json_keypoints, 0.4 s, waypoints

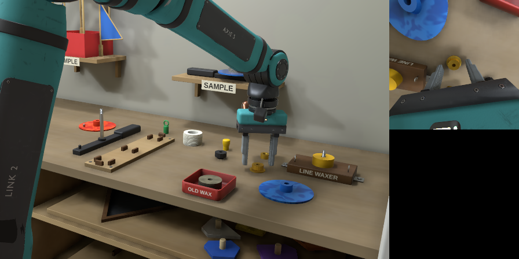R 735 27 27, 0 0 -100, -74 68 0, 53. Camera -42 -544 370, 67 69 -28, 72 -69 4
{"arm": {"points": [734.7, 26.8, 146.9, 761.9, 2.1, 27.0, 708.1, 51.6, 26.9]}}

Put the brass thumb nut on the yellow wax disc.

{"arm": {"points": [734.5, 26.2, 136.5, 761.9, 1.5, 16.6, 708.1, 51.0, 16.4]}}
